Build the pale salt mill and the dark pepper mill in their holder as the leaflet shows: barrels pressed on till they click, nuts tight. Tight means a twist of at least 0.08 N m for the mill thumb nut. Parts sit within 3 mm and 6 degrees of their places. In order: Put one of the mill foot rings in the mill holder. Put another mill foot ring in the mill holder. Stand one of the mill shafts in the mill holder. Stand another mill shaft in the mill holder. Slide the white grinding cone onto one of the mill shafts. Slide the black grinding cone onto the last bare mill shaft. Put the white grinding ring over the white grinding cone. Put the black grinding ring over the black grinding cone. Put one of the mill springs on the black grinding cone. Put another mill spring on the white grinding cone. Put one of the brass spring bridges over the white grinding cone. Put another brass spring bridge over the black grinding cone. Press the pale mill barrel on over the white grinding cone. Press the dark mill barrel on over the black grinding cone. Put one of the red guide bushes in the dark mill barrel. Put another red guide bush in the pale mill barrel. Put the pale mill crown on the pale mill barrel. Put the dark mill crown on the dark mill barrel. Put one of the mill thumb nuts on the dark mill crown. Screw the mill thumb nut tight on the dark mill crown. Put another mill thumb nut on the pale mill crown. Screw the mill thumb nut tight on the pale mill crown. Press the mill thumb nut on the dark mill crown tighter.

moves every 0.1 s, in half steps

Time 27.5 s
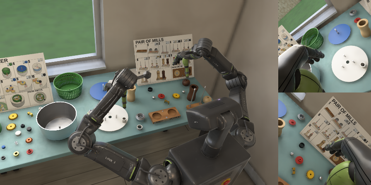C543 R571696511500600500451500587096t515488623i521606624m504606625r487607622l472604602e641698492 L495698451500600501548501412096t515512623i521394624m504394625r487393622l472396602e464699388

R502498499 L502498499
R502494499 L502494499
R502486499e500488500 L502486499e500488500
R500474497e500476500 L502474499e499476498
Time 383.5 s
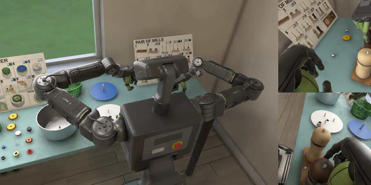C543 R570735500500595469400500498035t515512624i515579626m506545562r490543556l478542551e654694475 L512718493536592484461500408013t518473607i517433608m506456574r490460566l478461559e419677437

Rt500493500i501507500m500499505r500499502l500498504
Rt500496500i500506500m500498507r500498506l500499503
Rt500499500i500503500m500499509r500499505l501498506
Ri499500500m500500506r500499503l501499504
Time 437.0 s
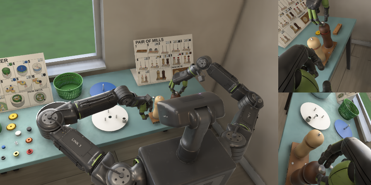C543 R570726499500600500400500495018t515530625i524563625m506564625r490541564l479539557e646698454 L531718445536592484461500408013t518473607i517433608m506456574r490460566l478461559e438678389

R499498498500388500500t500506500m500495500e408494546
R499496498500418500500t500506500m500495500r500500501
R499498498500462500500t500500499i500498500m500499499
Rt501508497i499497499m500496498r500500499l501500499
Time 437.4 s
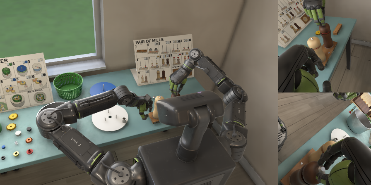C543 R570726499499600499420499441012t515533625i524561625m506560626r490540566l478539559e631697461 L531718445536592484461500408013t518473607i517433608m506456574r490460566l478461559e438677389

R502498496t501515495i499494498m499493497r500500497l501500497
R500498497502500499500t502520493i498492497m499491496
Rr500500497
Ri498492497m500491496r500500497l501500497
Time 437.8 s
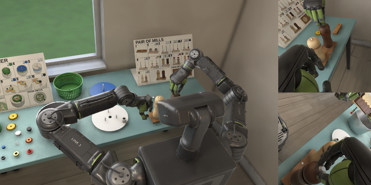C543 R570726499500600500420500440009t516536624i524560625m505559625r490540563l479539557e631697461 L531718445536592484461500408013t518473607i517433608m506456574r490460566l478461559e438677389

Rt501517494
Rt500511496i499494498m500494497r500500497
R500500497r500501497l500500498
R500504497l500500498
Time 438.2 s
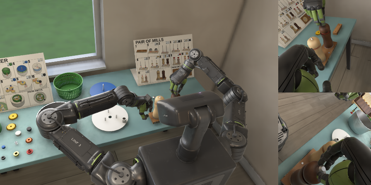C543 R570726499500600500420500440010t515535624i524560625m505559625r490540559l479539554e631697461 L531718445536592484461500408013t518473607i517433608m506456574r490460566l478461559e438677389

R500506497500530500500t500512496r500501497l500501498
R500506497500576500500t500513496
R502506496500604500500t501515495i499493498m500493497r500501498l500501499e588502457
R502504496500608500500t502517495m500492497l500501499
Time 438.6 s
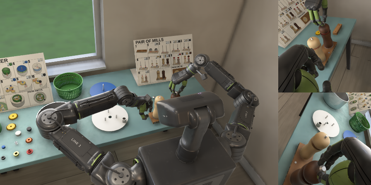C543 R570727499500600500400500492009t514535624i524559625m505559625r490541557l479540552e643698455 L531718445536592484461500408013t518473607i517433608m506456574r490460566l478461559e438678389

R502504496500606500500t502517494i498492497r500501499
R497504497500600500500m500491496r499502499l500501499
R497506497501596502500
R497506497501596502500
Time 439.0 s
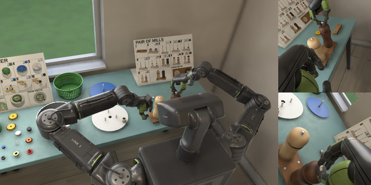C543 R570727499500600500421500562009t515536624i523559625m505559625r490543556l478541551e654696449 L531718445536592484461500408013t518473607i517433608m506456574r490460566l478461559e438678389

R499504496500596500500e494502505
R499506498500600500500
R499506498500608500500
R499506498500614500500
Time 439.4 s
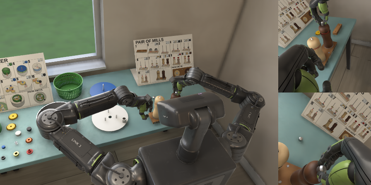C543 R570727499499600500486500599009t515536624i523559625m505559625r490543556l478541551e648696453 L531718445536592484461500408013t518473607i517433608m506456574r490460566l478461559e438678389

R499506498502614499500t501515495i499493498m500492497e415496548
R499502498500580497500t501507498i499497499m500496499
R500500497500536497500t500499500i500501500m500501500
R503498497t500497500i500503500m500502500
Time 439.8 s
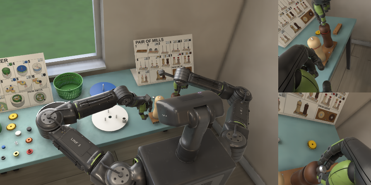C543 R570727499499600500532500595011t514534624i524560625m505560625r490543556l478541551e636696459 L530718445536592484461500408013t518473607i517433608m506456574r490460566l478461559e438677389

R503494497500500500500m500503500e498486501
R500494497500466500500e528476487
R500494497500422500500
R502494496500396500500i500499500
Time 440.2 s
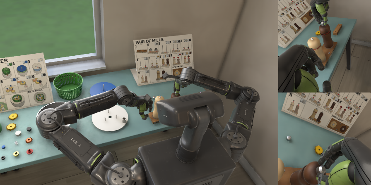C543 R570726499500600500495500600015t515533624i524563625m505563625r490543556l478541551e642693456 L531718445536592484461500408013t518473607i517433608m506456574r490460566l478461559e438677389

R505498496500390500500
R502496499500394500500t500498500i499500500r500499502l500499501
R500496500501400502500i500501500
R499498498500406503500
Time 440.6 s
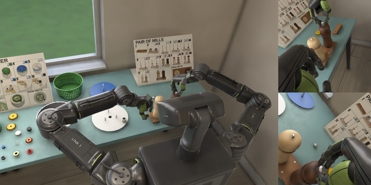C543 R570726499501600500433501575016t514531624i523562625m505563625r490542557l478541551e653695449 L531718445536592484461500408013t518473607i517433608m506456574r490460566l478461559e438678389

R500496500500406503500m501501500r501497504l501499505
R500496500501406502500r500499506l501499504
R499498498500402500500t501499500
R499498498500394500500t501501500i500499500m500498500r500500505l501500505
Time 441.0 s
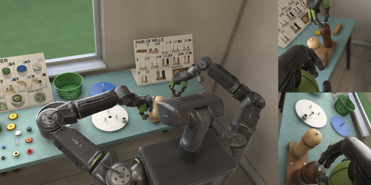C543 R570726499500600499400500503018t515530624i524563625m506564625r490541563l478539556e649697452 L531718445536592484461500408013t518473607i517433608m506456574r490460566l478461559e438678389

R499498498500390500500t500504500i500497500m500496500
R499498498500390500500m500496500l500500503
R497496497500422500500i500497500m500496500r500500501
R499496496500466500500t500499500i500501500m501500500
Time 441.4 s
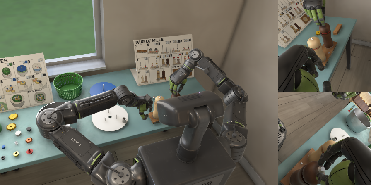C543 R570726499499600499419499441013t515533624i524561625m506560625r490540566l478539559e632698460 L531718445536592484461500408013t518473607i517433608m506456574r490460566l478461559e438677389

Rt501507498i499498499m500497498r500500499l500500499
R500498497t502514495i499495498m500495497r500500497l501500497
Rt502518494i499492498m499492497
R499498498r500500497
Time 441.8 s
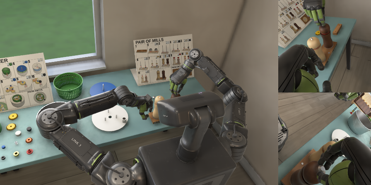C543 R570726499499600500420499440009t515536623i524561625m506559624r490540563l479539557e631698461 L531718445536592484461500408013t518473607i517433608m506456574r490460566l478461559e438677389

Rt501515495i498491497m499493497r500500497l501500498
Rm500493497l500500498
Rr500500497l500500498
Rr500500497l500500498
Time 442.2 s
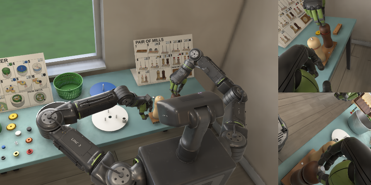C543 R570726499500600500420499440009t515535623i523560625m506558624r490540560l479539555e631697461 L531718445536592484461500408013t518473607i517433608m506456574r490460566l478461559e438677389

hold
R499500498r500501498l500501498
hold
hold
R500504497r499501499l500501499e503498497
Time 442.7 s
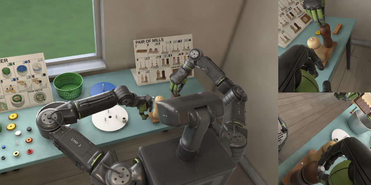C543 R570726499499600500420499441009t515535623i523560625m506558624r491541558l479540552e631697461 L531718445536592484461500408013t518473607i517433608m506456574r490460566l478461559e438677389

R500508497500506500500e509500495
R500508497502546499500e543504483
R502508499500590497500r500501499l500501499
R505508496500608500500
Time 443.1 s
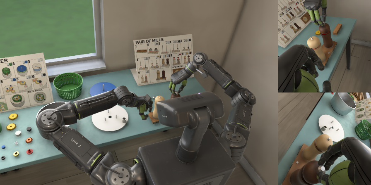C543 R570726499500600500402500481009t515535623i523560625m506558624r490542557l478542551e640698457 L531718444536592484461500408013t518473607i517433608m506456574r490460566l478461559e438678389

R505508496500608500500
R500508497500602500500r500501499
R497508497500598500500
R499508496500596500500
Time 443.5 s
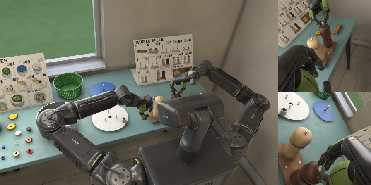C543 R570726499500600500415500553009t514535623i523560624m506558624r490542556l478542551e653697449 L531718445536592484461500408013t518473607i517433608m506456574r490460566l478461559e438678389

R499510496500596500500
R499510496500596500500
R499510496500600500500
R500510497500606500500
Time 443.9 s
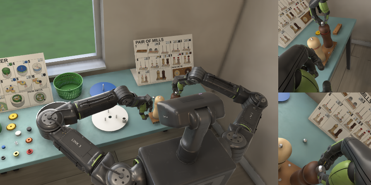C543 R570727499498600500472499596009t513535623i523560624m506559624r490543556l478542551e650696451 L531718445536592484461500408013t518473607i517433608m506456574r490460566l478461559e438678389

R499510498499612498500t504516495
R499508498499606498500t504512496i499494498m499495498e418500545
R499506496500568497500t501504499i500498500m500498500e441494529
R500504497t500499500i500501500m500501500
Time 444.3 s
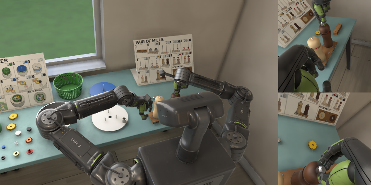C543 R569727499499600501532500595010t513534623i524560625m506559625r490543556l478542551e636695459 L530718445536592484461500408013t518473607i517433608m506456574r490460566l478461559e438678389

R502500496t500498500i500503500m501503500
R503494497500494500500
R500492497500454500500
R500494497500412500500
